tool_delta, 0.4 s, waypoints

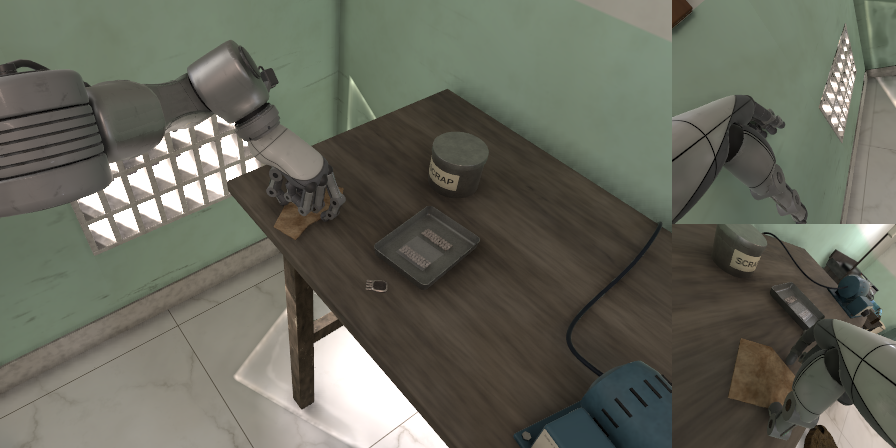R -34 591 608, 0 100 0, 87 0 -49, 37, tips 13 14 126, 16 87 126, 7 47 72, -11 45 63. L -693 521 688, 0 100 0, -15 0 -99, 104, tips 9 10 133, 25 -112 135, 6 -113 135, -11 -113 131. Camera 600, 2 72 70, 100 -2 0

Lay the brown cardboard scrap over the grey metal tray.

R500500472500500500485t500506500i501492498m500501498r500500499 L500500500500500500500
